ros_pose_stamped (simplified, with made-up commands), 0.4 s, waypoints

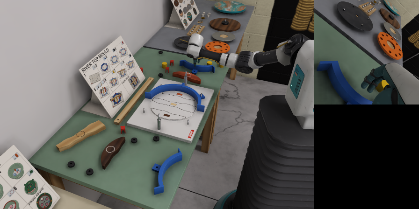R 396 -691 60, 0 1 -100, -33 -95 -1, 34, tips 15 22 124, 24 71 126, 6 72 125, -10 40 66, -21 39 60. Base. Camera 543 923 970, 5 -79 -61, -100 -6 -1
pose: {position: {x: 0.3956, y: -0.6906, z: 0.0598}, orientation: {x: -0.986, y: 0.166, z: 0.003, w: 0.005}}
gripper: {position: 0.0342}
thumb: {thumb_x: 0.0148, thumb_y: 0.0224, thumb_z: 0.1243}
index: {index_x: 0.0238, index_y: 0.0714, index_z: 0.1257}
middle: {middle_x: 0.0059, middle_y: 0.0716, middle_z: 0.1252}
ring: {ring_x: -0.0099, ring_y: 0.0400, ring_z: 0.0658}
little: {little_x: -0.0215, little_y: 0.0388, little_z: 0.0596}
base: {forward: 0.0000, left: 0.0000, turn_left: 0.000}

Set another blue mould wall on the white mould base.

pose: {position: {x: 0.3953, y: -0.6902, z: 0.0373}, orientation: {x: -0.986, y: 0.166, z: 0.003, w: 0.005}}
gripper: {position: 0.0338}
thumb: {thumb_x: 0.0149, thumb_y: 0.0222, thumb_z: 0.1243}
index: {index_x: 0.0237, index_y: 0.0708, index_z: 0.1257}
middle: {middle_x: 0.0059, middle_y: 0.0717, middle_z: 0.1252}
ring: {ring_x: -0.0100, ring_y: 0.0399, ring_z: 0.0650}
little: {little_x: -0.0211, little_y: 0.0391, little_z: 0.0596}
